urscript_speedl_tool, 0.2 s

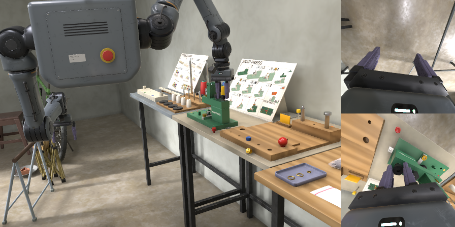R 218 317 1407, 0 100 0, -89 0 46, 29. L -583 508 1514, 0 100 0, -98 0 -19, 94. Base. Camera 1268, -2 26 96, 100 7 0

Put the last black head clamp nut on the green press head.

speedl(in_tool([-0.003, -0.002, 0.001, 0.00, 0.00, 0.07]), a=5) # right
rq_move(136) # right
speedl(in_tool([0.000, 0.000, 0.000, 0.00, 0.00, 0.00]), a=5) # left
rq_move(0) # left
set_base([0.000, 0.000, 0.00])
